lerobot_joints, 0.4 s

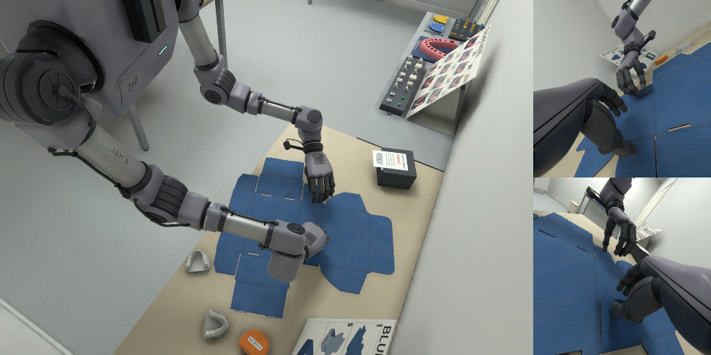R joints 13 -11 70 44 -68 -82, 479 -15 29, 9 29 -95, 31 90 31, 22, tips 16 31 124, 22 69 125, 5 68 125, -13 69 122, -33 70 109. L joints 5 9 78 77 -65 -87, 464 142 47, 22 -44 -87, -38 78 -49, 55, tips 11 -4 125, 23 -73 126, 5 -73 126, -13 -73 122, -34 -74 110. Torso joints 651. Base. Camera 479 -512 944, -16 59 -79, 96 29 3
{"right_j1.pos": 12.6, "right_j2.pos": -10.7, "right_j3.pos": 70.1, "right_j4.pos": 44.3, "right_j5.pos": -67.8, "right_j6.pos": -81.9, "right_grip.pos": 23, "right_thumb_x.pos": 16.5, "right_thumb_y.pos": 31.4, "right_thumb_z.pos": 123.6, "right_index_x.pos": 22.4, "right_index_y.pos": 68.6, "right_index_z.pos": 125.1, "right_middle_x.pos": 5.0, "right_middle_y.pos": 68.5, "right_middle_z.pos": 125.4, "right_ring_x.pos": -12.8, "right_ring_y.pos": 69.2, "right_ring_z.pos": 121.6, "right_little_x.pos": -32.9, "right_little_y.pos": 69.9, "right_little_z.pos": 109.2, "left_j1.pos": 4.9, "left_j2.pos": 9.2, "left_j3.pos": 78.3, "left_j4.pos": 76.5, "left_j5.pos": -65.3, "left_j6.pos": -86.7, "left_grip.pos": 57, "left_thumb_x.pos": 11.1, "left_thumb_y.pos": -3.5, "left_thumb_z.pos": 124.8, "left_index_x.pos": 22.8, "left_index_y.pos": -72.9, "left_index_z.pos": 125.8, "left_middle_x.pos": 5.0, "left_middle_y.pos": -73.5, "left_middle_z.pos": 125.5, "left_ring_x.pos": -13.1, "left_ring_y.pos": -73.1, "left_ring_z.pos": 121.6, "left_little_x.pos": -33.7, "left_little_y.pos": -74.1, "left_little_z.pos": 109.6, "t1.pos": 650.6, "forward.pos": 0.0, "left.pos": 0.0, "turn_left.pos": 0.0}

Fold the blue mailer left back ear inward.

{"right_j1.pos": 12.6, "right_j2.pos": -10.0, "right_j3.pos": 68.3, "right_j4.pos": 45.5, "right_j5.pos": -66.9, "right_j6.pos": -83.7, "right_grip.pos": 58, "right_thumb_x.pos": 9.3, "right_thumb_y.pos": -2.1, "right_thumb_z.pos": 124.7, "right_index_x.pos": 22.0, "right_index_y.pos": 68.9, "right_index_z.pos": 125.1, "right_middle_x.pos": 5.0, "right_middle_y.pos": 68.2, "right_middle_z.pos": 125.2, "right_ring_x.pos": -13.0, "right_ring_y.pos": 68.8, "right_ring_z.pos": 121.7, "right_little_x.pos": -32.5, "right_little_y.pos": 69.8, "right_little_z.pos": 109.2, "left_j1.pos": 6.3, "left_j2.pos": 18.3, "left_j3.pos": 68.6, "left_j4.pos": 100.0, "left_j5.pos": -68.6, "left_j6.pos": -100.0, "left_grip.pos": 58, "left_thumb_x.pos": 15.2, "left_thumb_y.pos": -7.0, "left_thumb_z.pos": 124.3, "left_index_x.pos": 22.8, "left_index_y.pos": -75.9, "left_index_z.pos": 125.8, "left_middle_x.pos": 5.0, "left_middle_y.pos": -75.5, "left_middle_z.pos": 125.5, "left_ring_x.pos": -13.0, "left_ring_y.pos": -76.2, "left_ring_z.pos": 121.6, "left_little_x.pos": -34.5, "left_little_y.pos": -76.8, "left_little_z.pos": 109.6, "t1.pos": 649.9, "forward.pos": 0.0, "left.pos": 0.1, "turn_left.pos": 0.0}
